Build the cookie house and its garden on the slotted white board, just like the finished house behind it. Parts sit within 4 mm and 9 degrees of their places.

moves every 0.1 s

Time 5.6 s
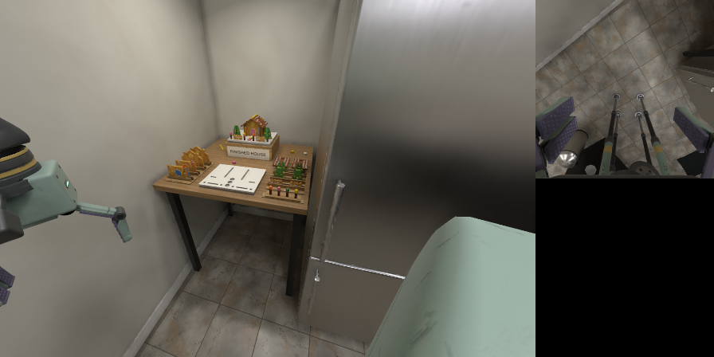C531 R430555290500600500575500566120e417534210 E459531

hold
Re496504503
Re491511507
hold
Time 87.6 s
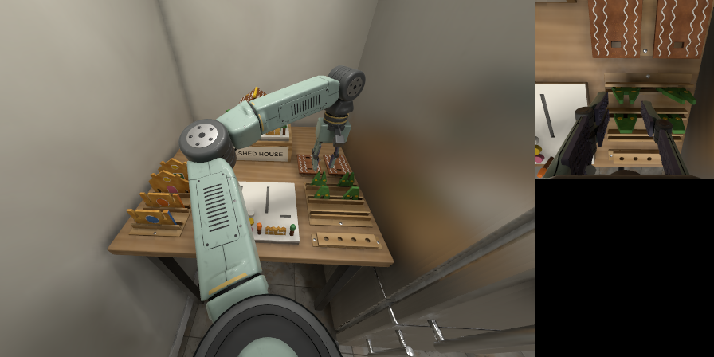C543 R550588371500600500600500496044e472546328 E500543

R503506503
hold
hold
hold
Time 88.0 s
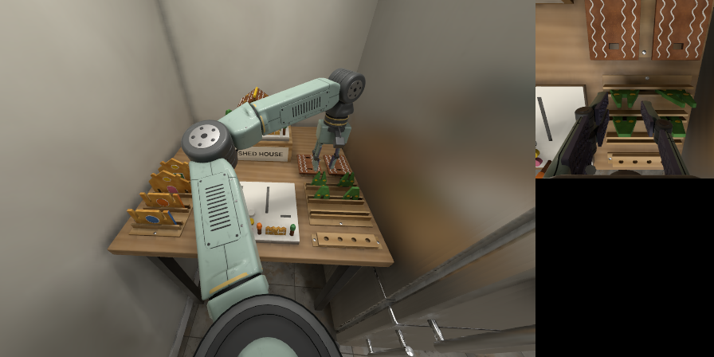C543 R550589371500600500600500495044e473547328 E500543

R500508500
R500516500
R499517500
R500512500
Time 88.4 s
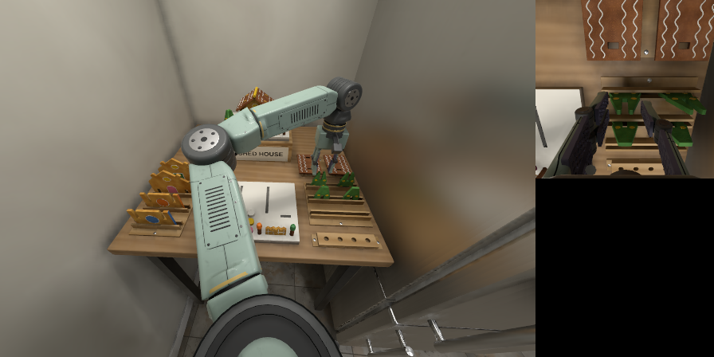C543 R550594371500600500600500495044e472549329 E500543

R500506500
hold
hold
R500500500500500500477
hold
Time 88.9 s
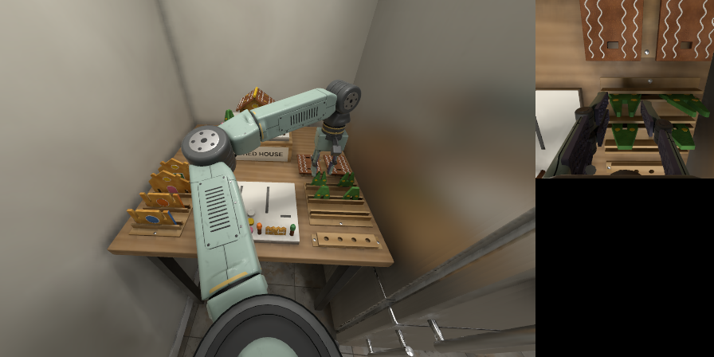C543 R550595371500600500600500495044e472550329 E500543

hold
hold
hold
hold
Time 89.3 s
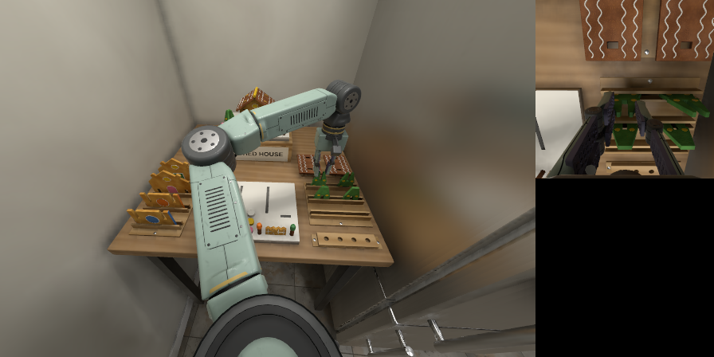C543 R550595371500600500600500495028e472550329 E500543

R500498500
R500487500500499500493
R497477499
R482477493500500500500
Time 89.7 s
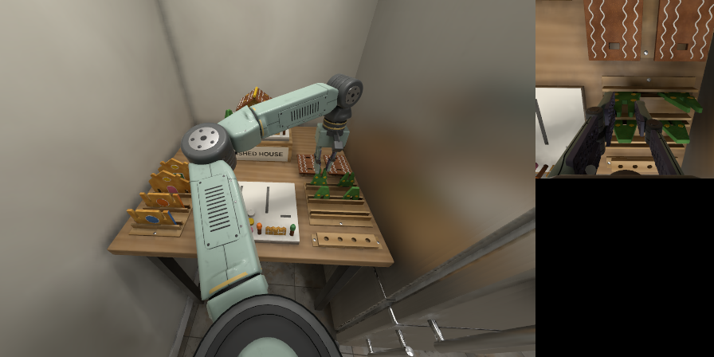C543 R550591371500600500600500496027e472548328 E500543

R464484487
R451491483
R447496480
R446500479
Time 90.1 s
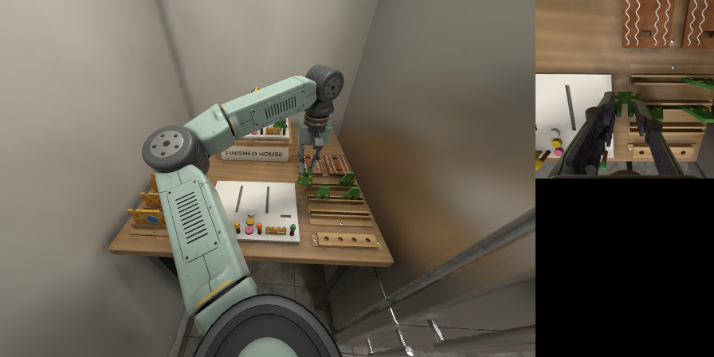C543 R532586365500600501600500496027e456546320 E500543

R444500479e453496463
R444500479e457489458
R444499479e460494457
R444500479e462504458
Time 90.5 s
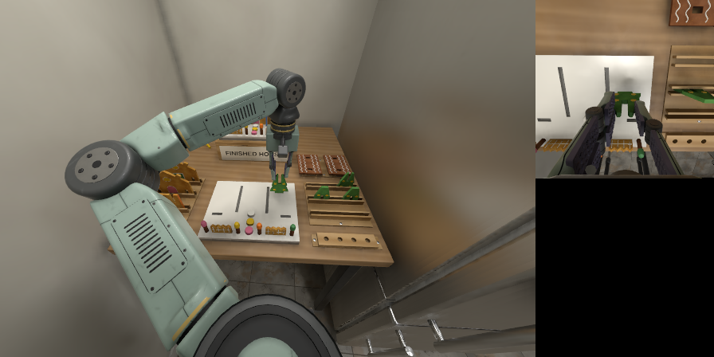C543 R512586357500600501600500496027e438545303 E500543

R444500480e466506457
R445500480e471495451
R444499479e474495449
R444499479e477502452
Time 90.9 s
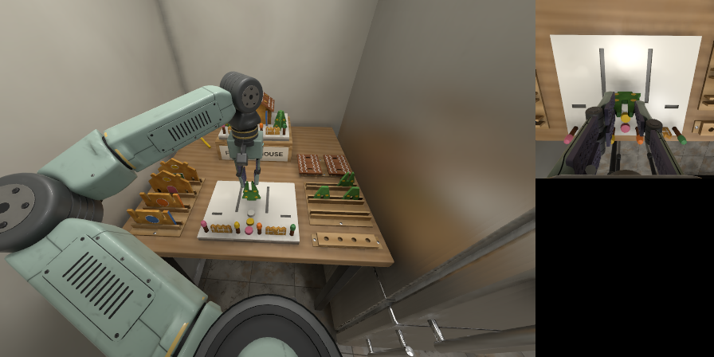C543 R489586348500600500600500496027e425545283 E500543

R446500480e479511456
R450503482e484507458
R458506485e491496461
R472511490e495496472
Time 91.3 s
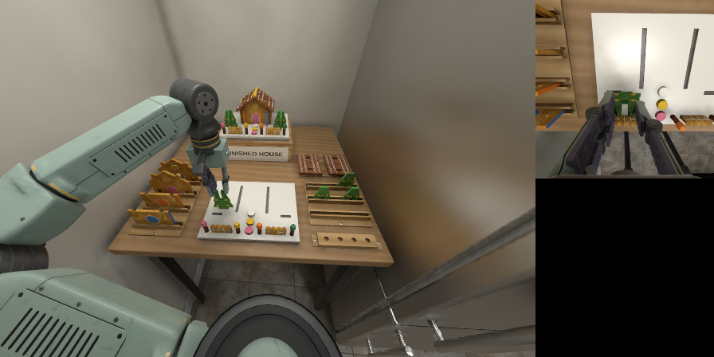C543 R465587339501600500600499496027e418547265 E500543

R484513494e497502486
R493509498
hold
hold
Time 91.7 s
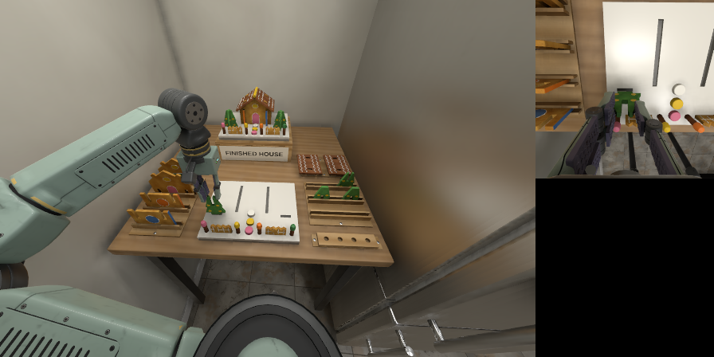C543 R461590338500600500600500496027e417548261 E500543

R501502502
R500503503
R500505503
R500506502
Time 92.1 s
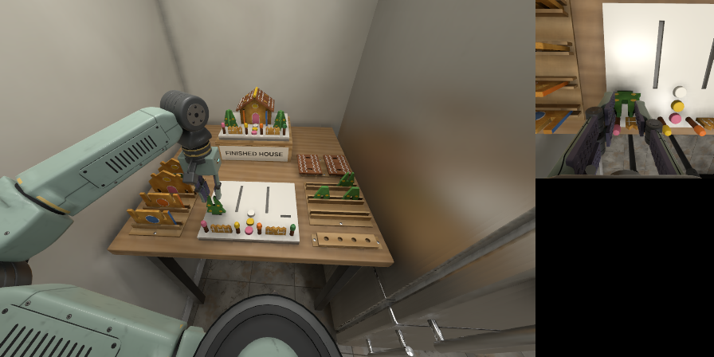C543 R461592339500600500600500496027e417548262 E500543

R501507500
R500506500
R500503500
hold
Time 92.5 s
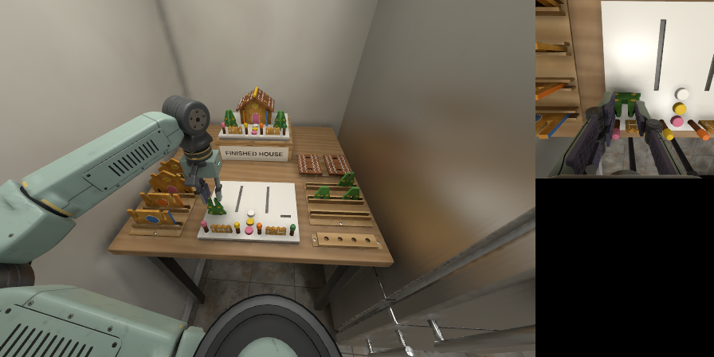C543 R461594339500600500600500496027e416549262 E500543

hold
R500500500500500500514
hold
hold
hold
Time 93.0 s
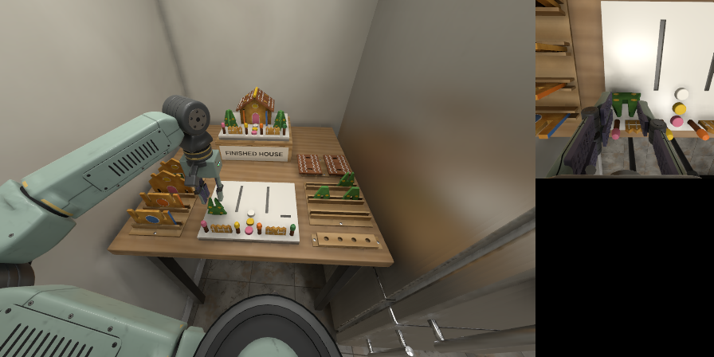C543 R461594339500600500600500496038e416549262 E500543

hold
hold
R501494500
R504482501
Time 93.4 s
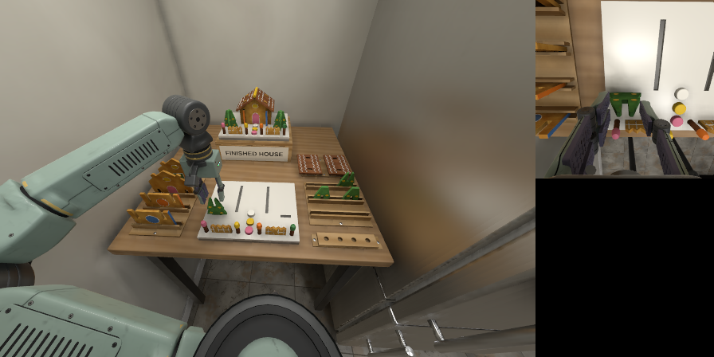C543 R461593339500600500600500496041e416549262 E500543

R517478504500500500503
R535483510
R549492514
R555496515e519483540
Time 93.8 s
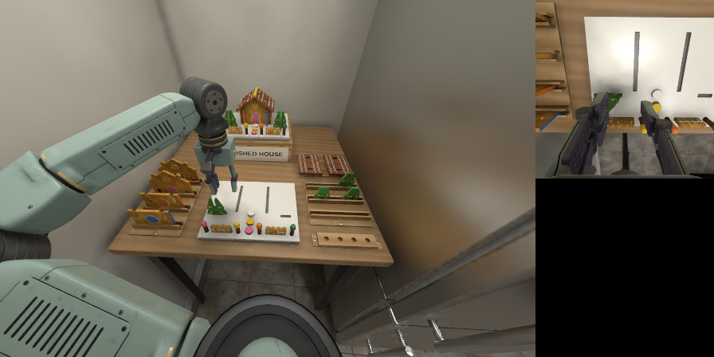C543 R473586343500600500600500496044e421543272 E500543

R555498514e521484539
R554499514e524486540
R554500515e526489540
R555499516e529492541
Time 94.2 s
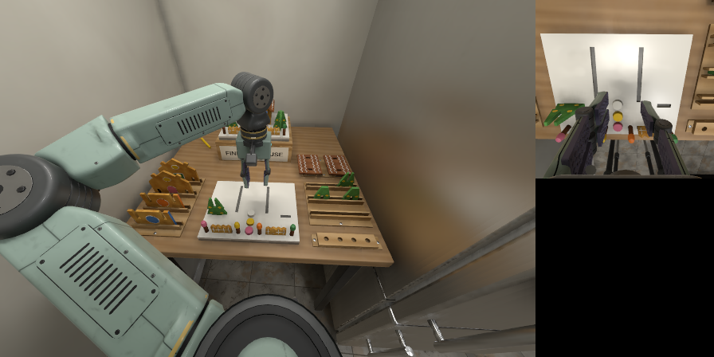C543 R494586348500600500600500496044e431537289 E500543

R554499515e529505545
R555498515e532507545
R554499515
R554499514
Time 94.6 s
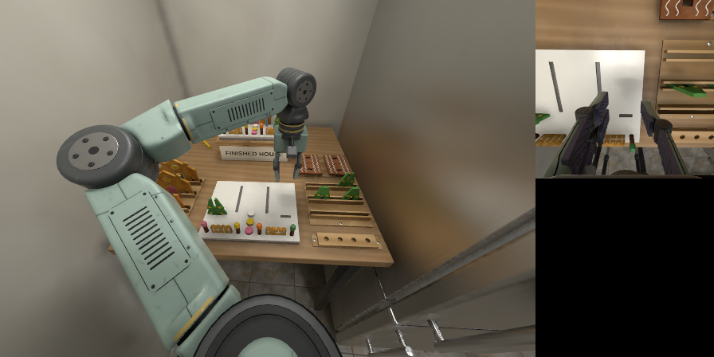C543 R520585355500600499600500496044e445538307 E500543

R554499514
R553499515
R554499515
R554499515
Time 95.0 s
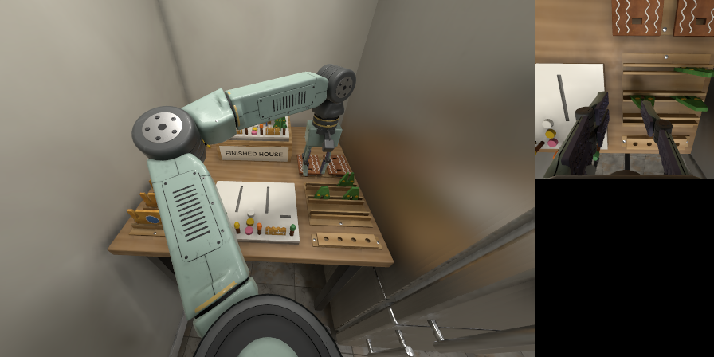C543 R542585361500600499600500496044e463536320 E500543

R554499515
R555499515
R552501514
R545504513
